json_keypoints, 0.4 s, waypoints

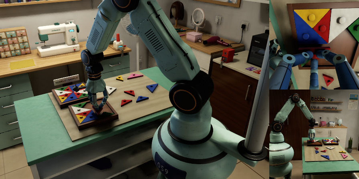R 82 -436 77, 0 0 -100, -73 -68 0, 10, tips 0 -11 146, 12 7 146, -12 7 146. Base. Camera 592 374 672, -60 -65 -48, -73 68 -1
{"arm": {"points": [82.5, -436.7, 196.9, 92.9, -426.4, 76.9, 71.2, -446.5, 76.9], "thumb": [0.0, -11.4, 146.1], "index": [11.9, 6.9, 146.4], "middle": [-11.5, 6.5, 146.2]}, "base": [0.0, 0.0, 0.000]}

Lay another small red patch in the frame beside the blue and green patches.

{"arm": {"points": [82.0, -432.3, 177.4, 90.3, -428.7, 57.3, 75.6, -442.3, 57.6], "thumb": [0.0, -6.1, 143.5], "index": [4.5, 2.5, 142.6], "middle": [-5.3, 3.1, 142.7]}, "base": [0.0, 0.2, 0.000]}
